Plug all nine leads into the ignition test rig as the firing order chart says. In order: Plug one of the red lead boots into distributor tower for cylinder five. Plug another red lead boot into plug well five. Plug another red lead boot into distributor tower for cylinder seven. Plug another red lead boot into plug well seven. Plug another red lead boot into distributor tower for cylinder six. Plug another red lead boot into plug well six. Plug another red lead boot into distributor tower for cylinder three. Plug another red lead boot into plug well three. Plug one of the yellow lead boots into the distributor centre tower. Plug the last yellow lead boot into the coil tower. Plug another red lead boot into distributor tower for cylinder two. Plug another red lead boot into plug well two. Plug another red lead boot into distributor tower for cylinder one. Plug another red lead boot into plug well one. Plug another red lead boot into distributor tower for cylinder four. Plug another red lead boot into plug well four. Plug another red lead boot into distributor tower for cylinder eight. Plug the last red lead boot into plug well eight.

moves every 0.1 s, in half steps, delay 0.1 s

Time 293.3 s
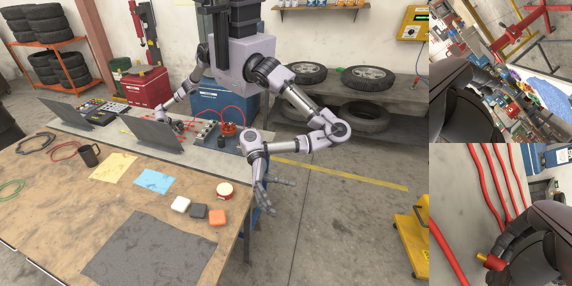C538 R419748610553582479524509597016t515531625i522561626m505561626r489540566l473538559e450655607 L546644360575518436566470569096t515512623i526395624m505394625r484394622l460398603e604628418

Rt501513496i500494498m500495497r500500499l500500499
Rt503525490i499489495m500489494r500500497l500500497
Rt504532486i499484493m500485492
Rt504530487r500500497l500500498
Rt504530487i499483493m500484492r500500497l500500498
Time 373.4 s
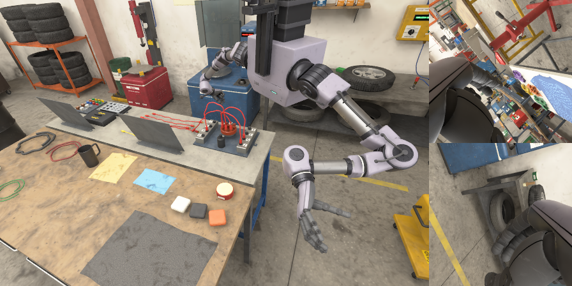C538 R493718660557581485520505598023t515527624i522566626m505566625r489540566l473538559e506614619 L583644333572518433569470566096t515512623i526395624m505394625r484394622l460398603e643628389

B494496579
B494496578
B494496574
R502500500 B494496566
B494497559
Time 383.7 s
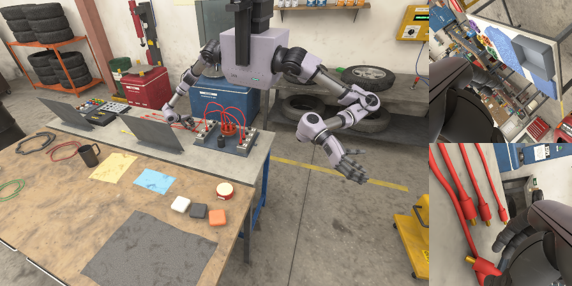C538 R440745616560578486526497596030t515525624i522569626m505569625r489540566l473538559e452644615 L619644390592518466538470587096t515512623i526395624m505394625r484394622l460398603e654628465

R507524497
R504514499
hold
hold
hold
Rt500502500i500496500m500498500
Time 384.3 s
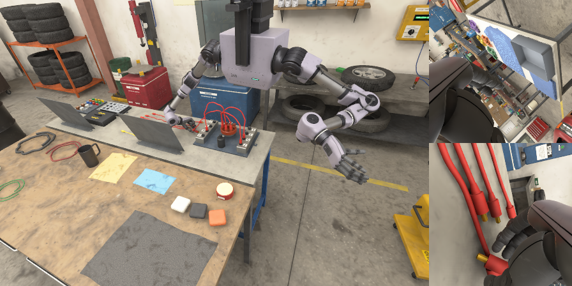C538 R441748616560579486526497597030t515525624i522569626m505569625r489540566l473538559e453647613 L619644391592518466538470587096t515512623i526395624m505394625r484394622l460398603e654628465

Rt500506500i499493500m500495500
Ri499493499m500495500
Rt500505500i499493499m500495500
Rt500504500i499494500m500495500
Rt500499500i500501500m500495500
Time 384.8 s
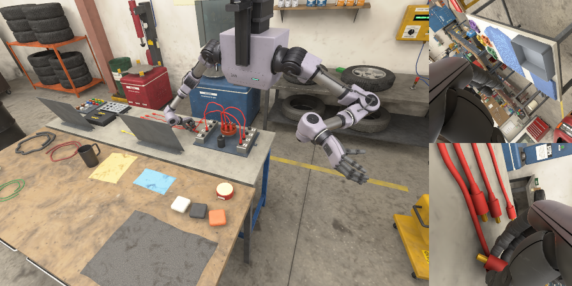C538 R441748616560579486526497597016t514530625i522560626m505562626r489540566l473538559e453647613 L619644391592518466538470587096t515512623i526395624m505394625r484394622l460398603e654628465

Ri500501500m500495500
Rt501506499i500495499m500497499
Rt502520494i499488497m500493496r500500498l500500498
Rt503530488i499483494m500488493r500500497
Rt504534485i499482492m500485492r500500497l500500497
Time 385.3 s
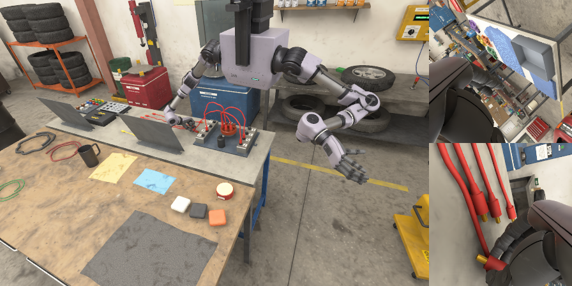C538 R441748616560579486526497597012t514532624i521559626m505559625r489540564l473538558e453647613 L619644391592518466538470587096t515512623i526395624m505394625r484394622l460398603e654628465

Rm500486493r500500497
Rt505532486r500500497l500500498
Rr500500497l500500498
Ri499482493r500501497l500500498
R500496500
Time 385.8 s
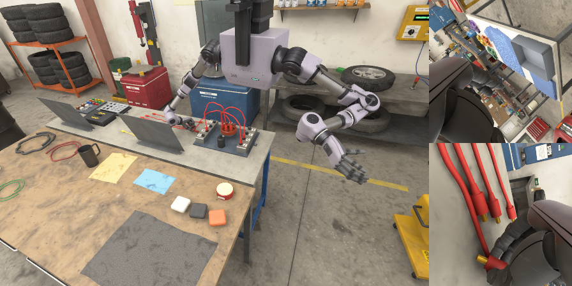C538 R441748616560579486526497597012t514532624i521558625m505559625r489541559l473538554e453647613 L619644391592518466538470587096t515512623i526395624m505394625r484394622l460398603e654628465

R500480502r500501498l500501498
R498458502498502500500
R493440495496510501500r500501498l500501498
R487432482492520501500
R482436469488530502500
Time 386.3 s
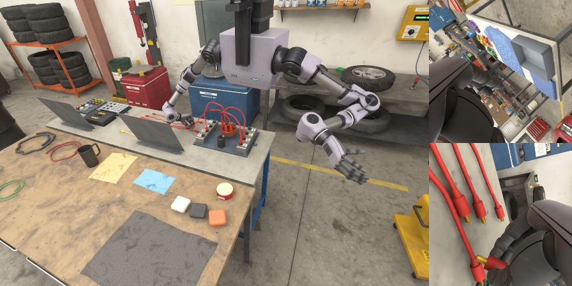C538 R440737614558579480533500595012t514532624i521558626m505559625r488542556l473539552e451637621 L619644391592518466538470587096t515512623i526395624m505394625r484394622l460398603e654628465

R479446464486534502500r500501499l500501499
R477452462486538502500
R475458462486538500500
R476462460486538500500
R476464460486538502500
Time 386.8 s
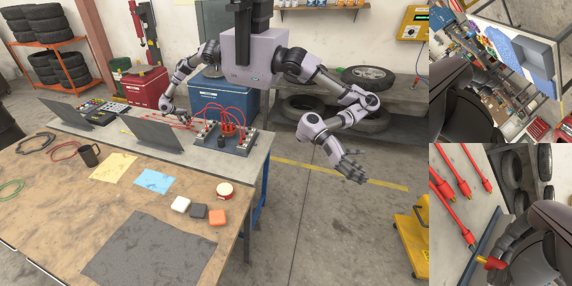C538 R433725604546576454560511579012t514532624i521558626m505559625r488543555l472540551e445624625 L619644390592518466538470587096t515512623i526395624m505394625r484394622l460398603e654628465

R475466462486536502500
R477470464488534500500
R481476469490530500500
R487484478492522501500
R494492489
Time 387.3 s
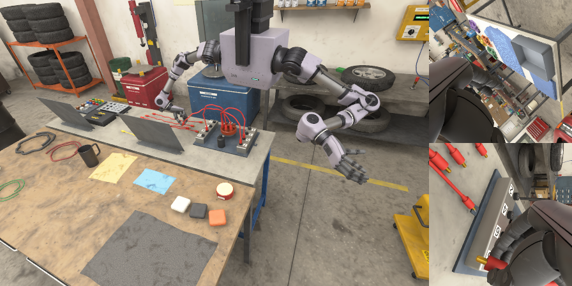C538 R428718595530572437579518558012t513532624i521558626m505559625r488543555l472540551e442617627 L619644391592518466538470587096t515512623i526395624m505394625r484394622l460398603e654628465

R497496495498504500500
R500500498498502500500
R500500500
hold
hold
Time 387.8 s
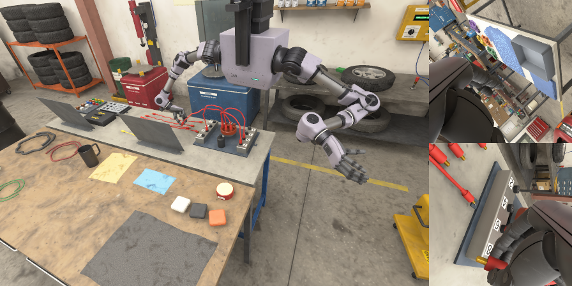C538 R427717594529571436580519557012t513532624i521558626m505559625r488543555l472540551e442617627 L619644391592518466538470587096t515512623i526395624m505394625r484394622l460398603e654628465

B499501499
B495504493
B488511482
B479518468
B471526456
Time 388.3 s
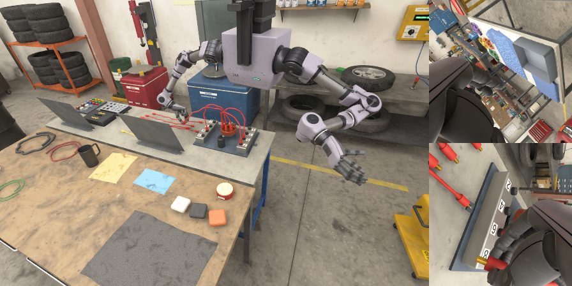C538 R435717601525571434583519553012t513532624i521558626m505559625r488543555l472540551e452617633 L618644388591518462542470585096t515512623i526395624m505394625r484394622l460398603e656628462

B465532446
B459537437
B454543428
B451546423
B450548421
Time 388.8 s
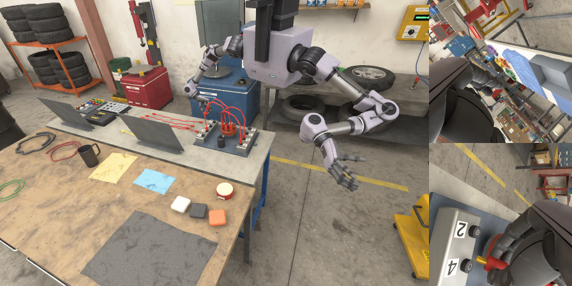C538 R482717630510571430593519532012t513532624i521558626m505559625r488543555l472540551e506617657 L610644381579518442561470573096t515512623i526395624m505394625r484394622l460398603e664629443

B450548420
R500500500 B450547421
B452545424
B456541431
B461536439
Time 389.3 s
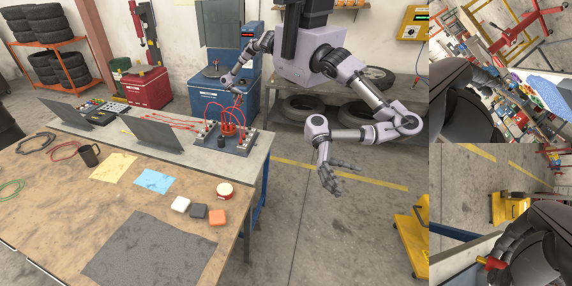C538 R544717648490571430598519505012t513532624i521558626m505559625r488543555l472540551e574616668 L598644373560518422579470554096t515512623i526395624m505394625r484394622l460398603e667629418

B466530448
R498500500 B473523459
B481517470
B489510483
hold
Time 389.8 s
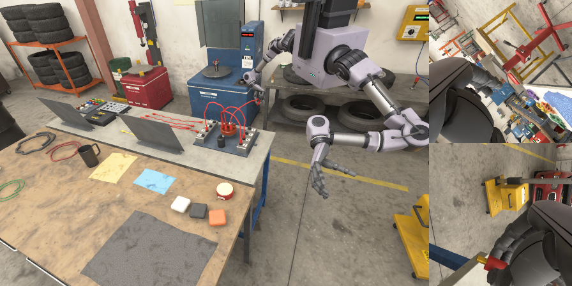C538 R576717650480571432598519491012t513532624i521558626m505559625r488543555l472540551e608617666 L592644371549518415585470542096t515512623i526395624m505394625r484394622l460398603e666628406

hold
hold
hold
hold
hold
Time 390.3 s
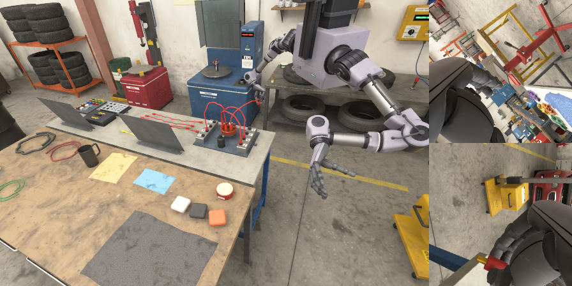C538 R575717651480571432598519492012t514532624i521558626m505559625r488543555l472540551e608617666 L592644371549518415585470542096t515512623i526395624m505394625r484394622l460398603e666628406

Rt507533486
hold
hold
hold
R500500498
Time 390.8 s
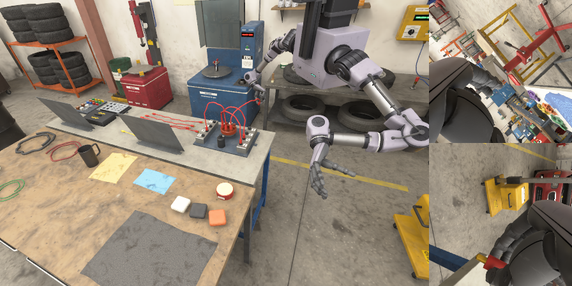C538 R576717651480571432598519492012t515532624i521558626m505559625r488543555l472540551e608617666 L592644371549518415585470542096t515512623i526395624m505394625r484394622l460398603e666628406

R498504486498508502500
R496508471493516503500
R496512457489524506500
R494514446487530508500t504532486
R495514441487534508500
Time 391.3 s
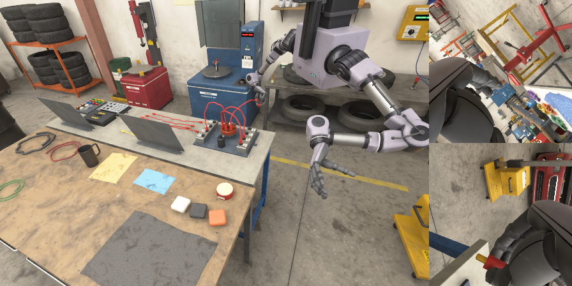C538 R574719642467566432594521475012t515532624i521558626m505559625r488543555l472540551e613619665 L592644371549518415585470542096t515512623i526395624m505394625r484394622l460398603e666628406

R493514438487534508500
R493512438487534508500
R494512436487534508500
R495510439487534508500
R495510439487534508500
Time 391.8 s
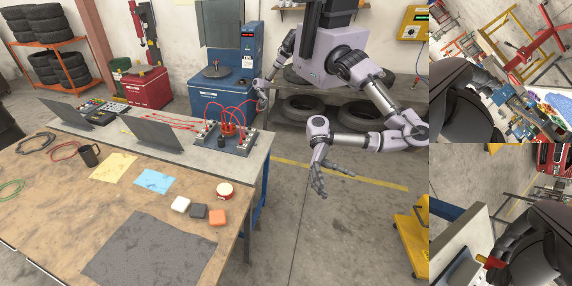C538 R571722626443555439580523445012t515532624i521558626m505559625r488543555l472540551e625625661 L592644371549518415585470542096t515512623i526395624m505394625r484394622l460398603e666628406

R493508438487534506500
R493508438487534506500
R493506438487534508500
R493504438487534508500
R493502438487534506500t503532486i498481492m500487494
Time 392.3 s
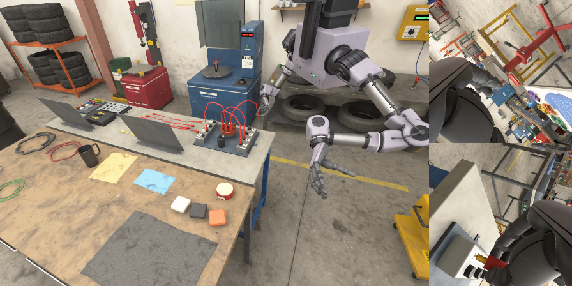C538 R568724611423544454558519421012t515532624i521558626m505559625r488543555l472540551e639633651 L592644371549518415585470542096t515512623i526395624m505394625r484394622l460398603e666628406

R492502436487536506500
R492502434489536506500
R492500436489536506500
R489498440489534506500
R487498437487534506500
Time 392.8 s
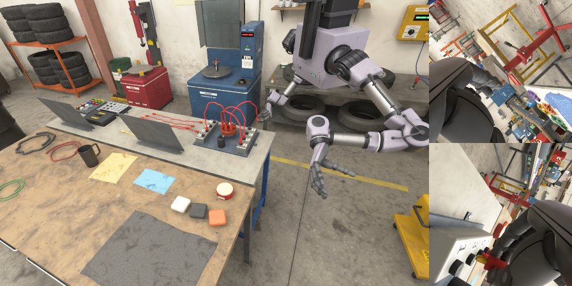C538 R565724595409536478528512405012t514532624i521558626m505559625r488543555l472540551e654642633 L592644371549518414585470542096t515512623i526395624m505394625r484394622l460398603e666628406

R485496437487534506500
R481496436489536504500
R475498439489536504500
R462500442489534504500
R443506461491522503500
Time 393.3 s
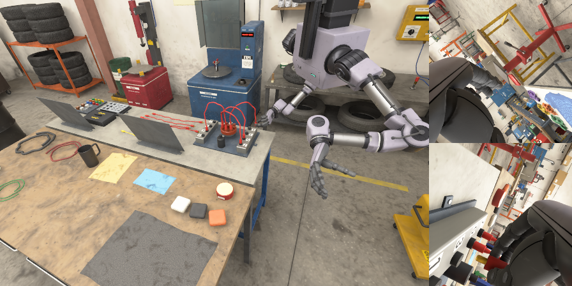C538 R559723580405530504496502400012t514532624i521558626m505559625r488543555l472540551e663651607 L592644371549518414585470542096t515512623i526395624m505394625r484394622l460398603e666628406

R425510485496512501500
R431514502
R451516503
R478510501
R492504501
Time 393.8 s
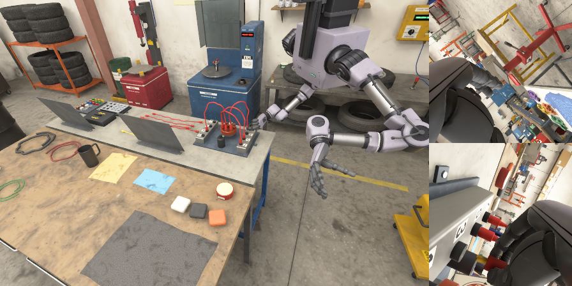C538 R545726579405530508491500400012t514532624i521558626m505559625r488543555l472540551e653659603 L592644371549518415585470542096t515512623i526395624m505394625r484394622l460398603e666628406

hold
hold
hold
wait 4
R500506500498500502500
R500514500493500503500
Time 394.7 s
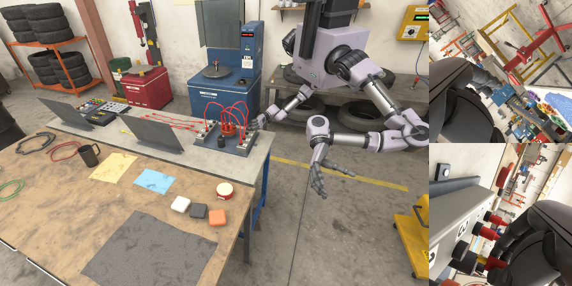C538 R545726579405529508491500400012t514532624i521558626m505559625r488543555l472540551e653659603 L592644371549518415585470542096t515512623i526395624m505394625r484394622l460398603e666628406

R498516500
R500516500
R500516500
R500516500
R498510500
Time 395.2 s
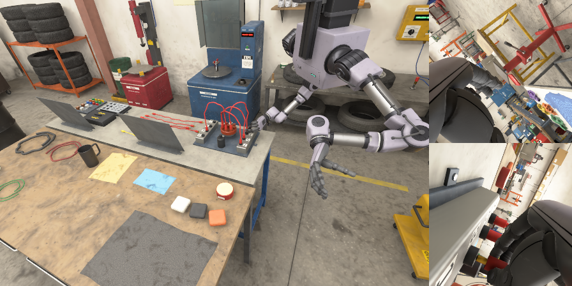C538 R545731579404528508491497400012t513532624i521558626m505559625r488543555l472540551e650661602 L592644371549518415585470542096t515512623i526395624m505394625r484394622l460398603e666628406

hold
hold
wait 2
R502506502
R503510505
R503514505
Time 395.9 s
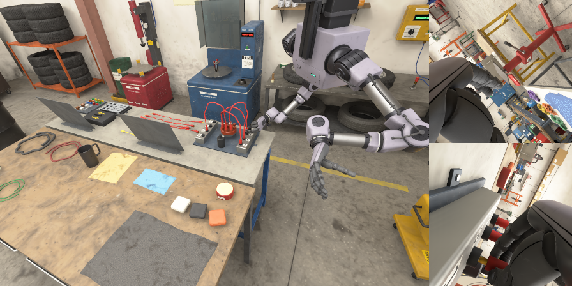C538 R545731579404528507491497400012t513532624i521558626m505559625r488543555l472540551e650662602 L592644371549518415585470542096t515512623i526395624m505394625r484394622l460398603e666628406

R505516507
R505518507
R507520509t507531487m500486493
R507520509
R506518511
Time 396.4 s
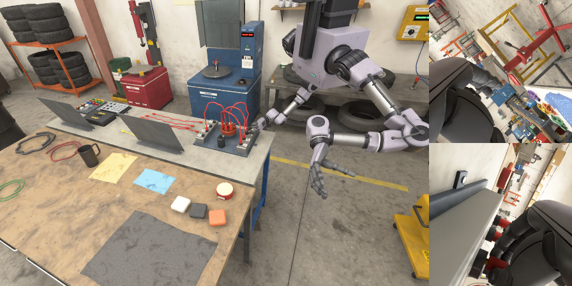C538 R545734579404527507492496400012t513533624i521559626m505559625r488543555l472540551e648663602 L592644371549518415585470542096t515512623i526395624m505394625r484394622l460398603e666628406

hold
Rt505531486i498482492m500485492
R501506504
R498496498
R497494495
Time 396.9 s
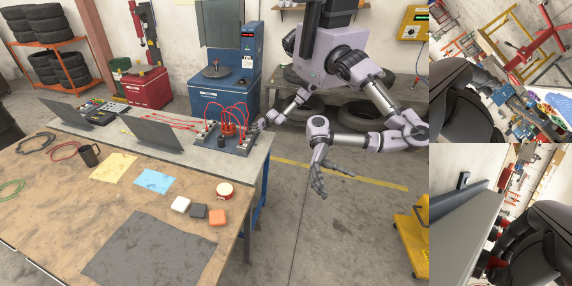C538 R545734579404528507491496400012t513533624i522559626m505560625r488543555l472540551e649662602 L592644371549518415585470542096t515512623i526395624m505394625r484394622l460398603e666629406

hold
hold
hold
Rt502517495i499491497m500493497
Rt499500500i500500501m500499500
Rt500499500i500501500m500501500
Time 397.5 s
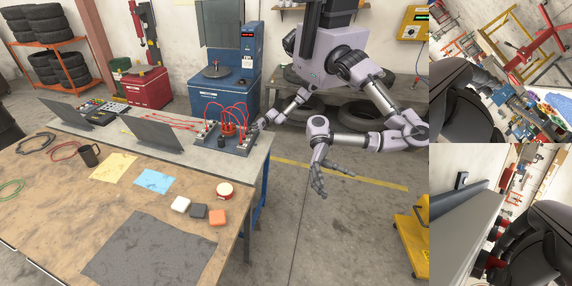C538 R545733579405529508491497400014t514531625i522559626m505560625r488543555l472540551e649662601 L592644371549518415585470542096t515512623i526395624m505394625r484394622l460398603e666628406

R498498500
Rt500501499i500501499m500501499
Rt499500500i500502500m500501500
Rt499497499i500505500m500505500r500500501
Rt500493500i501509500m500508501r500498505l500499504
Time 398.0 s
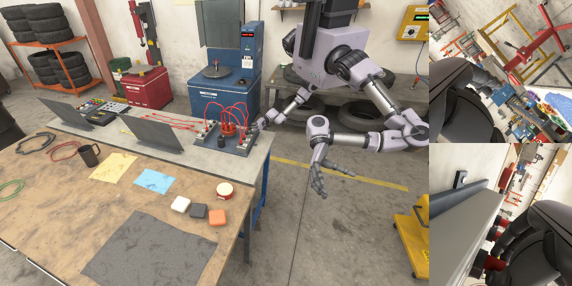C538 R544733579404529508491497400019t514528624i522562626m505563625r488543555l472540551e649662601 L592644371549518415585470542096t515512623i526395624m505394625r484394622l460398603e666628406

Rr500499505
Rt501497500r500499505l500499505
Rt501500500i500501500r500499505l500499504
Rr500499505l500499504
R510496500t500501500
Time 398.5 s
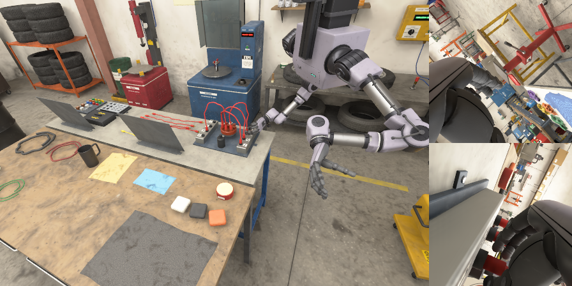C538 R544733579404529508491497400031t515524624i523570626m505569626r489541564l473538558e649662601 L592644371549518415585470542096t515512623i526395624m505394625r484394622l460398603e666628406

R530486501r500499502
R552480504499500496500
R569478511495500493500
R556478529490500486500
R526480553485500478500
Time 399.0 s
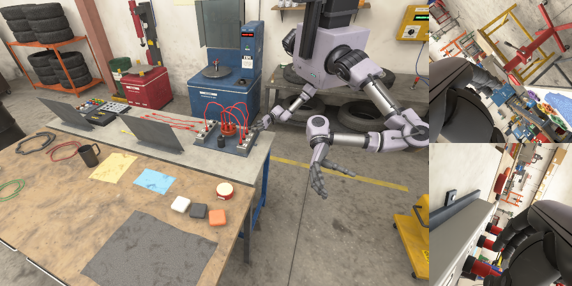C538 R557729581406534507491494401030t515524624i523570626m505569626r489540566l473538559e659655605 L592644371549518415585470542096t515512623i526395624m505394625r484394622l460398603e666628406

R495484572481500469500
R478488578479500466500
R470490576479500466500
R466496576481502467500
R464498577483504467500
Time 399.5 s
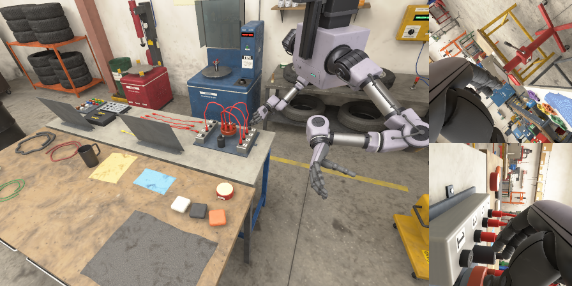C538 R553727600421561497487479403030t515524624i523570626m505569626r489540566l473538559e651647631 L592644371549518415585470542096t515512623i526395624m505394625r484394622l460398603e666628406

R464500579483504467500
R464500579483504465500
R461498581485506465500
R461496581485506465500
R464494579485508465500
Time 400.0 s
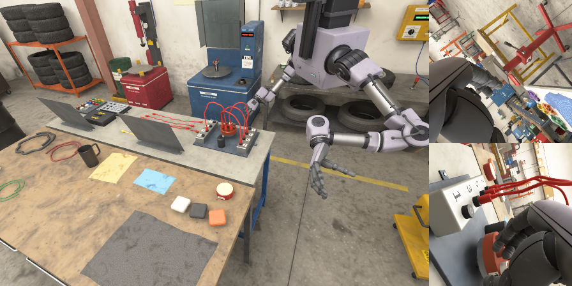C538 R544727621443582489475470408030t515524624i523570626m505569626r489540566l473538559e633639649 L592644371549518415585470542096t515512623i526395624m505394625r484394622l460398603e666628406

R466492578487508466500
R466488576489510466500
R472488566493508469500
R478492551494508475500
R487496532496506483500
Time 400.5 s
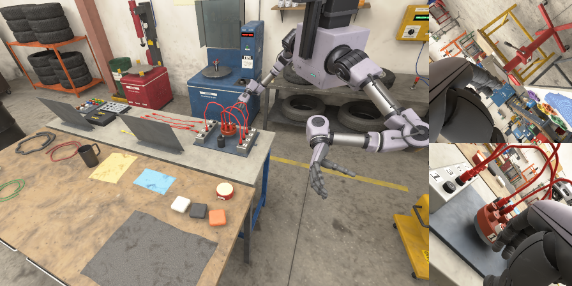C538 R537725639467593484460471413030t515524624i522570626m505569626r489540566l473538559e618635657 L592644371549518415585470542096t515512623i526395624m505394625r484394622l460398603e666628406

R496498514
hold
R500500500
hold
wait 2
R498502498
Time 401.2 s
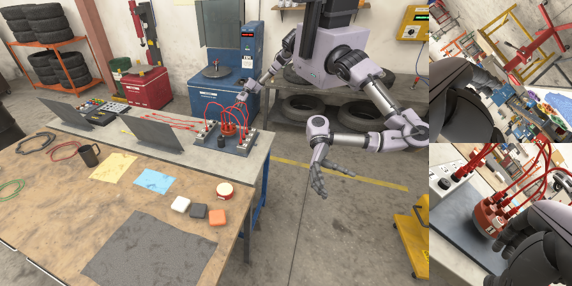C538 R537724641470594484458472414030t515524624i522570626m505569626r489540566l473538559e617635657 L592644371549518415585470542096t515512623i526395624m505394625r484394622l460398603e666628406

hold
hold
hold
B501500500
B504499501
B511497502
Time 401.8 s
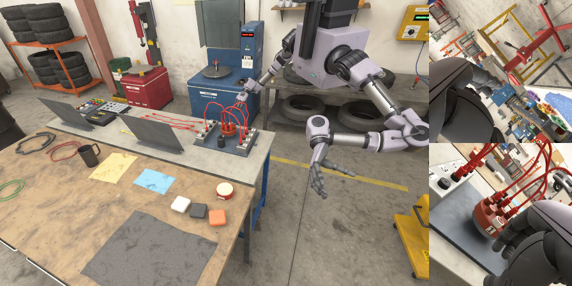C538 R536725641470594484458472414030t515524624i522570626m505569626r489540566l473538559e616635657 L591644371549518415585470542096t515512623i526395624m505394625r484394622l460398603e666628406

B520495504
B528494506
B536492507
B544491509
B551489510
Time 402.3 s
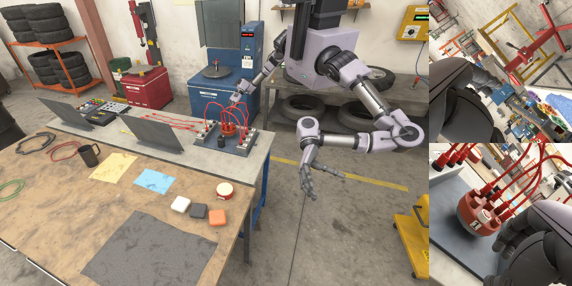C538 R518725638470594483460472413030t515524624i522570626m505569626r489540566l473538559e598635656 L579644370551518416584470544096t515512623i526395624m505394625r484394622l460398603e653628406

B556488511
B561487512
B564487513
B568486514
B571485514
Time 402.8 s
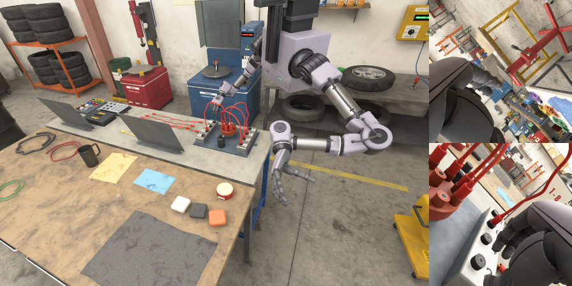C538 R481725631471594482464472411030t515524624i522570626m505569626r489540566l473538559e560635652 L554644365554518418582470548096t515512623i526395624m505394625r484394622l460398603e626628405

B573485514
B573485514
R500500500 B571485514
B568486514
B566486513
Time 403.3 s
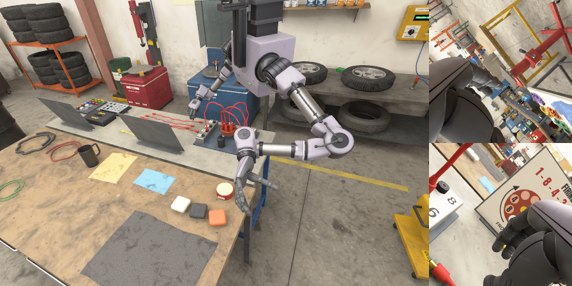C538 R437725620472594480469472409030t515524624i522570626m505569626r489540566l473538559e515635645 L524644359558518421580470552096t515512623i526395624m505394625r484394622l460398603e594628403

B563487512
B559487512
B554489511
B549490510
B542491508
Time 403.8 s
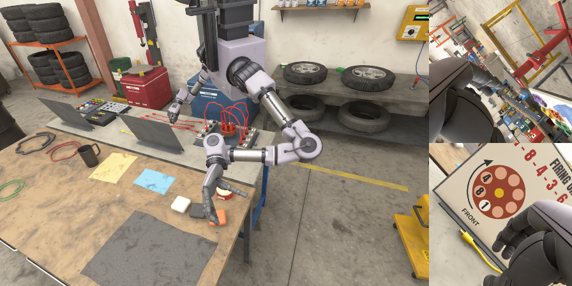C538 R403725610473594479473472408030t515524624i522570626m505569626r489540566l473538559e480635639 L501644353562518423578470555096t515512623i526395624m505394625r484394622l460398603e569628399

B535492507
B526494505
B518496504
B510498502
hold
